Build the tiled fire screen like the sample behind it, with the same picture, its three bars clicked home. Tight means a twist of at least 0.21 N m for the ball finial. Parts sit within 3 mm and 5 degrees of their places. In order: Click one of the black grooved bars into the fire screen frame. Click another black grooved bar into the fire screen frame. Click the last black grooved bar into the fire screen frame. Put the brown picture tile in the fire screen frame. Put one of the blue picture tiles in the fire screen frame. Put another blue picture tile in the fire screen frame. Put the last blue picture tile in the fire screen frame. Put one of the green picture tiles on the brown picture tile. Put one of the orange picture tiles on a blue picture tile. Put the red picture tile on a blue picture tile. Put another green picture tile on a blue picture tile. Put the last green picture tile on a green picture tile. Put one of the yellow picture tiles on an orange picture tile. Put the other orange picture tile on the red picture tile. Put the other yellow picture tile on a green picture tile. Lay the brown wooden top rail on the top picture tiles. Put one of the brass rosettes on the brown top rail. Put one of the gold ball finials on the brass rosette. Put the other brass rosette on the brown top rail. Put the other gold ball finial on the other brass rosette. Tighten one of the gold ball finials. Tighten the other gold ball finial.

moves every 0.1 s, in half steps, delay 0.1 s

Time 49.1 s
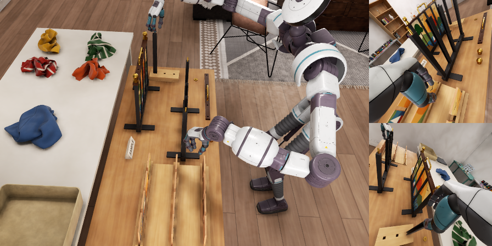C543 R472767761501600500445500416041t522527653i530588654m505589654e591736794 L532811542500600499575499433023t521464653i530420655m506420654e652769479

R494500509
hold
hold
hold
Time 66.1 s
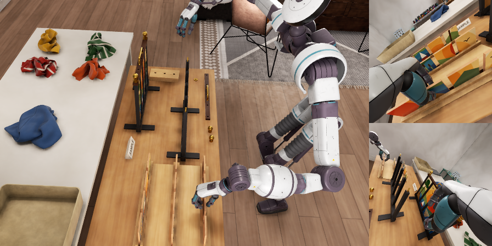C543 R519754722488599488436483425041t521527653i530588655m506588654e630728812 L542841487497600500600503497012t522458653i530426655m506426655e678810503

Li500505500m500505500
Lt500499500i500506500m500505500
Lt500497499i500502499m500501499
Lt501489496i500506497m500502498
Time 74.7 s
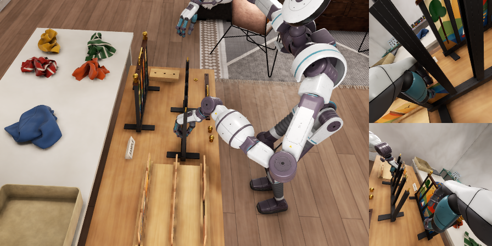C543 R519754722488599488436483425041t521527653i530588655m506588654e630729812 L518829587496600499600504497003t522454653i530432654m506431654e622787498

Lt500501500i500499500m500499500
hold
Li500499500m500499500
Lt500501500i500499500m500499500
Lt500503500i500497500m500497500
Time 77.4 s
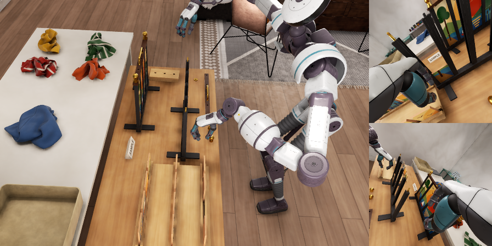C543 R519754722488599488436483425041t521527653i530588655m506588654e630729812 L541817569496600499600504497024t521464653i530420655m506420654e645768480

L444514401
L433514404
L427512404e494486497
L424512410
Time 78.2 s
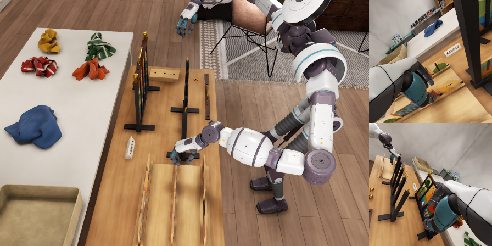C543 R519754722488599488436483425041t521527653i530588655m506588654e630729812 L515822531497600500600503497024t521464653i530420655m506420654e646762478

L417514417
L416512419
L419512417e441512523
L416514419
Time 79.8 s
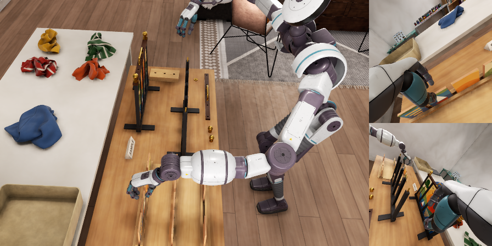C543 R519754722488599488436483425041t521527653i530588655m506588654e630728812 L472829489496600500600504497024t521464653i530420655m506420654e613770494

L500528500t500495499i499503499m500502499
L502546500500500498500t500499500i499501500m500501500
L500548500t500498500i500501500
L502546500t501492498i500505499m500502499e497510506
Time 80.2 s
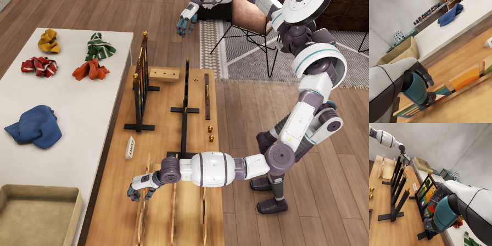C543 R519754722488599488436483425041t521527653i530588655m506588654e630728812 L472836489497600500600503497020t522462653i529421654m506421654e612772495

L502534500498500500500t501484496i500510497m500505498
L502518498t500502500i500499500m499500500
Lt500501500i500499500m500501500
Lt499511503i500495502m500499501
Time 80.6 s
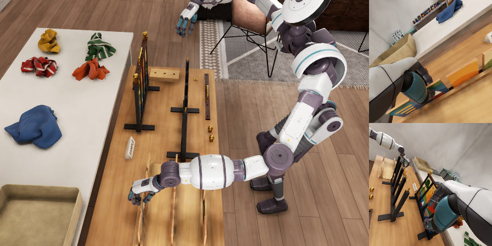C543 R519754722488599488436483425041t521527653i530588655m506588654e630729812 L472841489497600499600503497011t522455651i530425653m506423653e612774496

Lt499504502i500498501m500500501
Lt499500501i500502501m500503501
Lt500495500i500504500m500504500
Lt500494500i500505500m500505500
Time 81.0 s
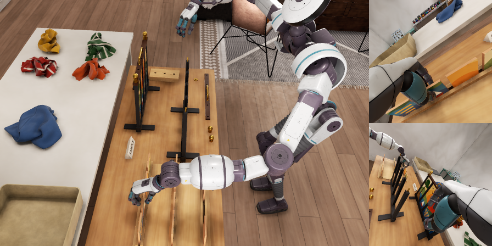C543 R518754722489599488436483425041t521527653i530588655m506588654e630729812 L472842489497600499600503497015t521459653i530424655m506424655e612774496

Lt500495500i500505500m500505500
Lt500496500i500505500m500505500
Lt500498500i500505500m500505500
Lt500497499i500502499m500501499
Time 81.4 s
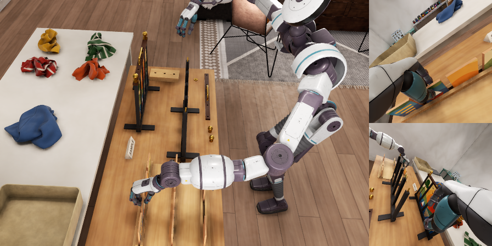C543 R519754722488599488436483425041t521527653i530588655m506588654e630729812 L472841489497600499600503497005t521455654i530429655m506430655e612774496

Lt501489496i500505497m500502498
Lt502482493i500509496m500504497
Lt502481493i500511496m500506497
Lt502483494i499512496
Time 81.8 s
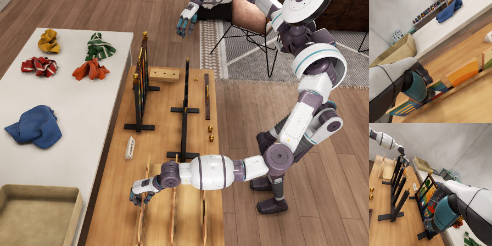C543 R518754722489599488436483425041t521527653i530588655m506588654e630729812 L472842489497600499600503497003t521453653i530430654m506430654e612774496

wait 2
L500478500
L502454500
L512426498
L526414500
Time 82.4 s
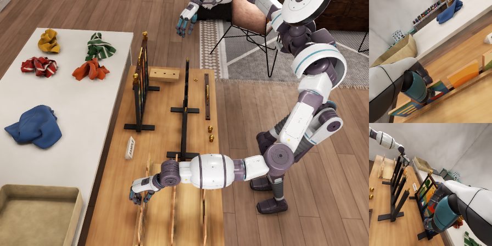C543 R518754722489599488436483425041t521527653i530588655m506588654e630729812 L472838489497600499600503497003t521453653i529430654m505430654e612773495

L537412498
L542420503
L544428518
L540430537e540466470
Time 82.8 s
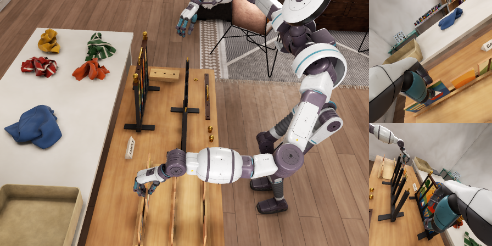C543 R519754722488599488436483425041t521527653i530588655m506588654e630729812 L479821488497600499600503497003t521453653i529430654m505430654e620767489

L535430559
L532428576
L527430590
L525432593
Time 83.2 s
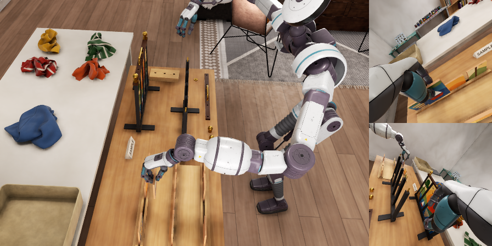C543 R519754722489599488436483425041t521527653i530588655m506588654e630729812 L486808499497600499600503497003t521453653i529430654m505430654e627761483

L522436597
L520438597
L518438598e479486505
L516440600e472486508
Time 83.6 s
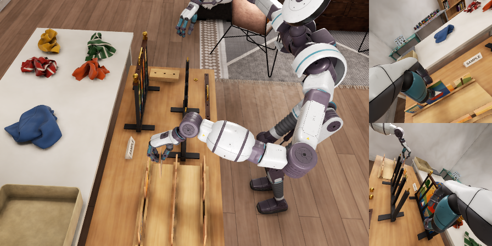C543 R519754722489599488436483425041t521527653i530588655m506588654e630729812 L491795517497600499600503497003t521453653i529430654m505430654e627759483

L515442602
L516444600
L516442600
L515442602
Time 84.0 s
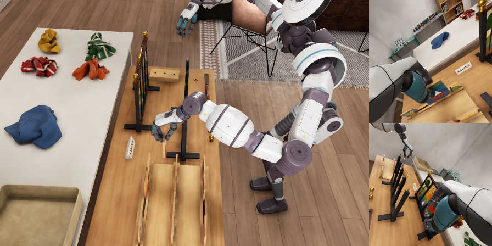C543 R519754722489599488436483425041t521527653i530588655m506588654e630729812 L494783537497600499600503497003t521453653i529430654m505430654e621757485

L515444602
L517444602e445488527
L519446603e442486531
L520446601e439486534
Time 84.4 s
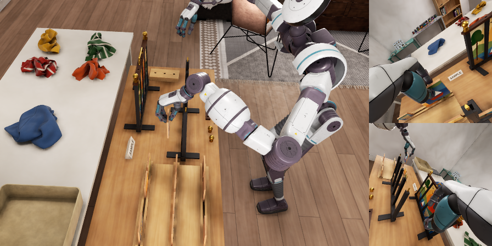C543 R518754722489599488436483425041t521527653i530588655m506588654e630729812 L498772558497600500600503497003t521453653i529430654m505430654e611756490

L521450601e436488540
L523450601e436486542
L525452604e433484548
L529454604498500500500e433482550
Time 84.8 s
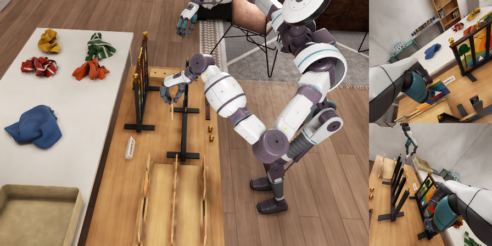C543 R518754722489599488436483425041t521527653i530588655m506588654e630728812 L502761578497600500600503497003t521453653i529430654m505430654e599754497

L533458603e434482554
L537460604e436482554
L544466599t501483494e442484555
L547476591e449484550
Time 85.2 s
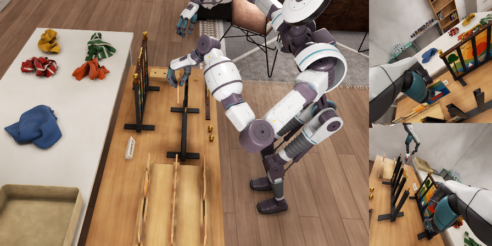C543 R518754722489599488436483425041t521527653i530588655m506588654e630728812 L509752599497600499600503497003t521453653i529430654m505430654e587750508

L541482570e466472531
L532494548e482464511
L516496523e494470499
L507500507
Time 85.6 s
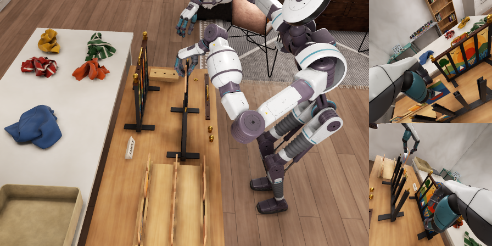C543 R518754722489599488436483425041t521527653i530588655m506588654e630728812 L517749614496600498600503497003t521453653i529430654m505430654e579745515

hold
hold
hold
hold
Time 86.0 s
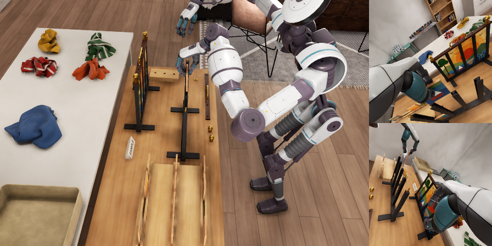C543 R518754722489599488436483425041t521527653i530588655m506588654e630728812 L518749615497600499600503497003t521453653i529430654m505430654e579743514

hold
L502506502500502502500
L505514507499504506500
L505520509495502505500
L503520509491500503500
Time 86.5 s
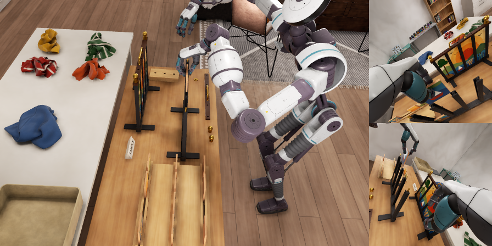C543 R518754722488599488436483425041t521527653i530588655m506588654e630728812 L518750615495600499600505496003t521453653i529430654m505430654e579744514

L501516508488500500500
L499516506486500500500
L500516502
L500516500
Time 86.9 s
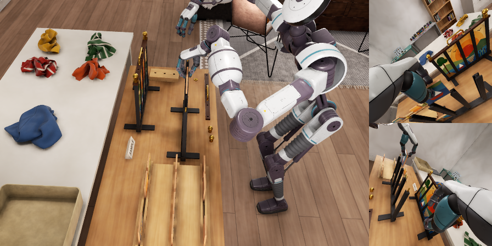C543 R518754722489599488436483425041t521527653i530588655m506588654e630728812 L519754617494599491600505495003t521453653i529430654m505430654e577744516

L502512500
L500506502502500500500
L500506500508500499500
L499506494512500500500
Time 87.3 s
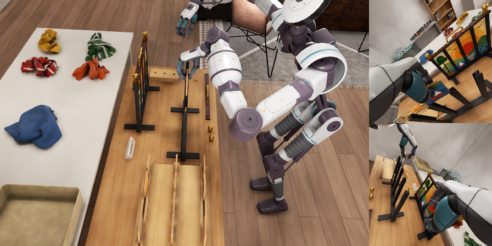C543 R519754722488599488436483425041t521527653i530588655m506588654e630728812 L519757617494599490600505495003t521453653i529430654m505430654e578745517

L500510488514500500500
L500512486512500500500
L502520488510500500500
L502520490508500499500
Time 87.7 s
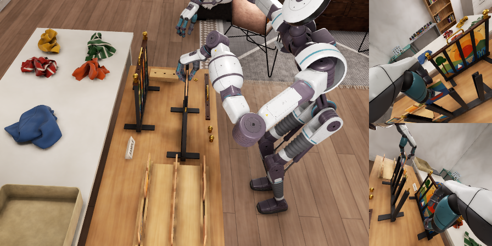C543 R519754722488599488436483425041t521527653i530588655m506588654e630728812 L519759615494600499600506495003t521453653i529430654m505430654e582750513

L501516496
hold
hold
hold
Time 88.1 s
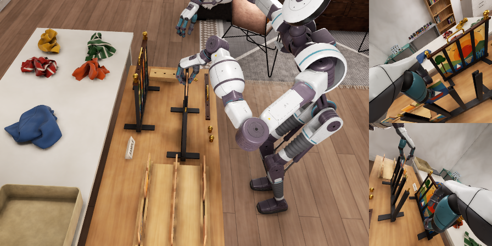C543 R518754722489599488436483425041t521527653i530588655m506588654e630728812 L519762614495600502600505496003t521453653i529430654m505430654e584752511

L500518500e505502495
L500542500
L500572500
L500590500
L500604500e528550491
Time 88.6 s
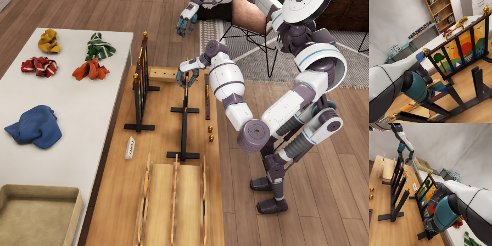C543 R519754722488599488436483425041t521527653i530588655m506588654e630728812 L519769614495600502600505496003t521453653i529430654m505430654e586756509

L500608500e530550491
L500608500e532550493
L500608500e531550495
L502610500e531548495
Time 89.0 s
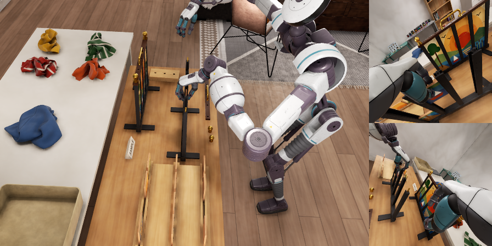C543 R519754722488599488436483425041t521527653i530588655m506588654e630728812 L519791614495600502600505496003t521453653i529430654m505430654e592766508

L502610500e531550497
L500608500e528548501
L500606500e528546503
L500594500e524540504
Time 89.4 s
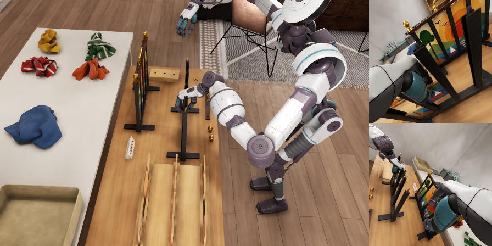C543 R518754722488599488436483425041t521527653i530588655m506588654e630729812 L519813614495600502600505495003t521453653i529430654m505430654e598776508

L502578500500500502500e520532503
L500556500
L502538500t501488496i500509497m501504498
L500516500t500496499i500503499m500502500
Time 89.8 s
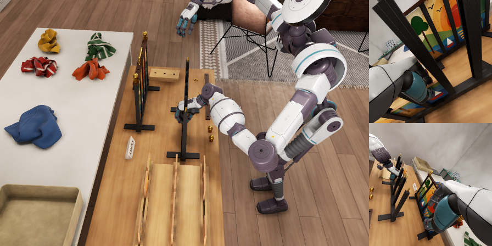C543 R518754722489599488436483425041t521527653i530588655m506588654e630729812 L519830614495600502600505495003t521453653i529430654m505430654e602783508

Lt500501500i500499500m499500500
L500502500m500499500
Li500499500
Lt500501500i500499500m500499500
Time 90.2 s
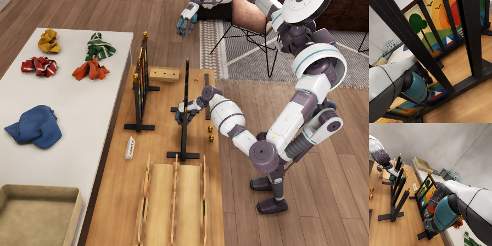C543 R519754722488599488436483425041t521527653i530588655m506588654e630729812 L519832614494600502600506495006t521455653i529429655m505429654e602784508

Lt500503500i500497500m500497500
Lt500504500i500496500m500496500
Li500497500m500497500
hold
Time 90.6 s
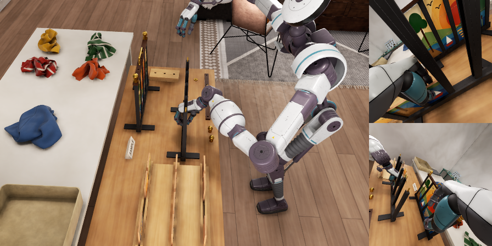C543 R519754722489599488436483425041t521527653i530588655m506588654e630729812 L519832614494600502600506495013t520458653i529425655m505425654e603784508

Lt501501500
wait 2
L500478500t500504500i501497500m501496500
L500456500t500505500i501495500m501495500
L502444500
L512450500i500498500m500498500e491476492
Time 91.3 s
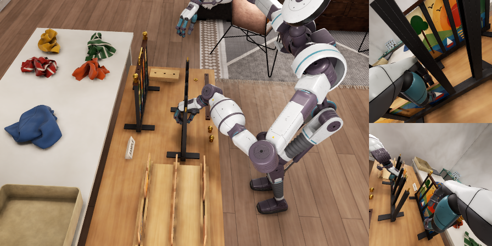C543 R518754722489599488436483425041t521527653i530588655m506588654e630729812 L519828614494600502600506495020t521462653i530422655m506421654e602782508

L537460498e502480486
L563470497e518486479
L585480492e531494473
L591482487e538492468
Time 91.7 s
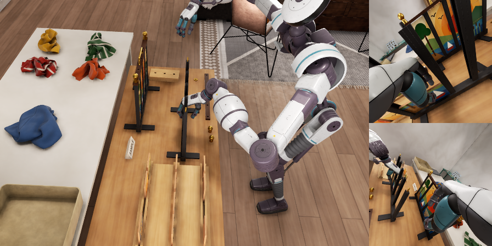C543 R518754722489599488436483425041t521527653i530588655m506588654e630729812 L526820614494600502600506496024t521464653i530420655m506420654e602779505

L590492471
L579496454
L557500437498500498500
L537502425
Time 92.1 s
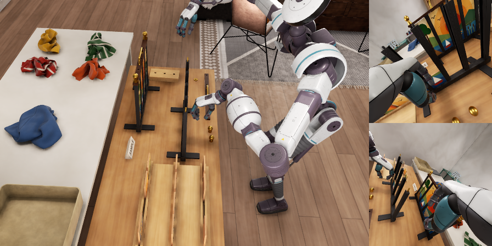C543 R519754722488599488436483425041t521527653i530588655m506588654e630729812 L543817608494600502600507496024t521464653i530420655m506420654e613777497

L512502407e584444437
L496504390e592430434
L482502381500500498500
L476504380
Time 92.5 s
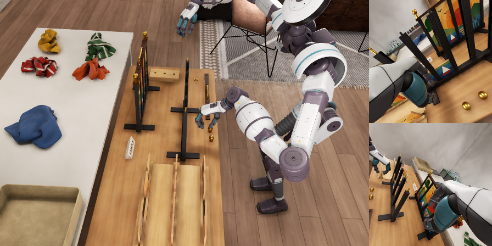C543 R518754722488599488436483425041t521527653i530588655m506588654e630728812 L547817591494600501600506495024t521464653i530420655m506420654e629767485

L467504383500500498500
L465506385
L458504385
L456504385500498500500e541456483
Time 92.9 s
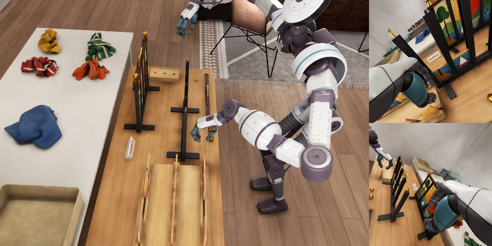C543 R519754722488599488436483425041t521527653i530588655m506588654e630728812 L541818567496600501600504495024t521464653i530420655m506420654e645756476

L452506388
L450506390
L445508393
L443508393498500500500
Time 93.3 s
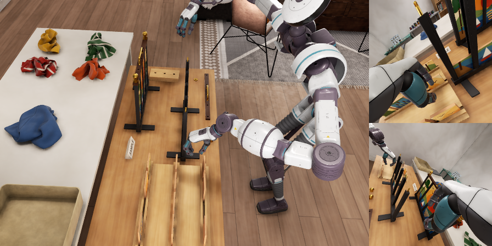C543 R519754722488599488436483425041t521527653i530588655m506588654e630729812 L532819545496600501600504496024t521464653i530420655m506420654e651749473

L440510397
L438510396
L436512398e479502505
L434510398e473502506
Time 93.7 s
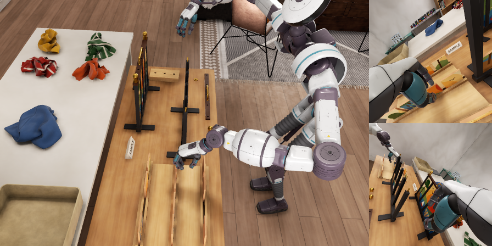C543 R519754722488599488436483425041t521527653i530588655m506588654e630729812 L519821523497600501600503496024t521464653i530420655m506420654e650749474

L432510399
L433514402
L429512403
L429512405
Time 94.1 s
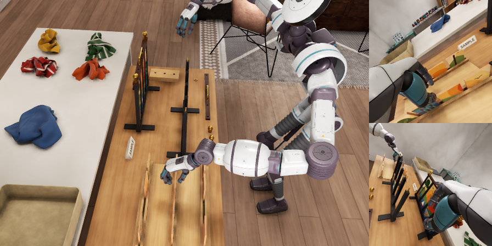C543 R519754722488599488436483425041t521527653i530588655m506588654e630728812 L506824503497600501600503496024t521464653i530420655m506420654e644750475

L429512405498498500500
L427512404
L427512406
L426514408e412518540
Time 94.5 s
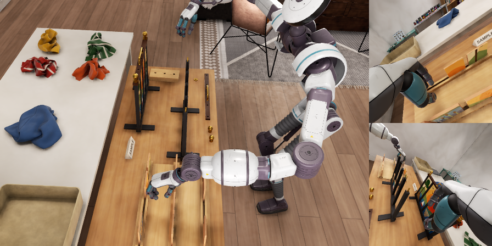C543 R519754722488599488436483425041t521527653i530588655m506588654e630728812 L491826484498600501600502496024t521464653i530420655m506420654e631755480

L424512408e403514548
L428512413
L445512432
L461508453
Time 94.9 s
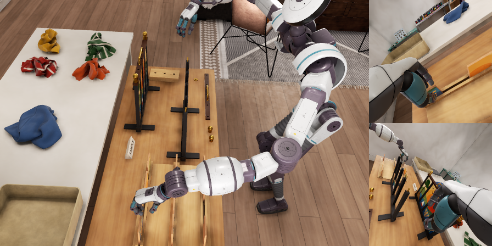C543 R519754722488599488436483425041t521527653i530588655m506588654e630729812 L477829465498600501600502497024t521464653i530420655m506420654e612759490

L480504474
hold
hold
hold
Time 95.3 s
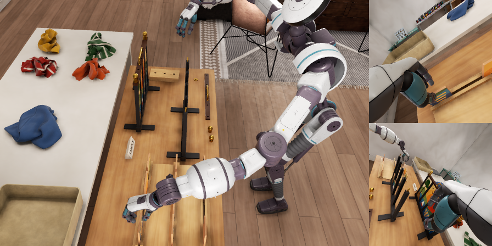C543 R518754722489599488436483425041t521527653i530588655m506588654e630729812 L471830459498600500600502497024t521464653i530420655m506420654e602759497

hold
hold
hold
L500514500t500499500i500502500m500501500
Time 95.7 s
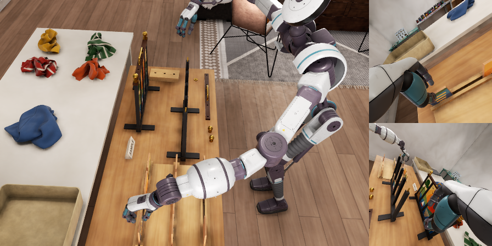C543 R518754722489599488436483425041t521527653i530588655m506588654e630729812 L471830459497600499600503497024t521464653i530420655m506420654e602759497

L500528500i500501500
L500544502t501493499i500505499m500502500
L500548500t500498500i500501500m500502500
L500544500t500496499i500503499
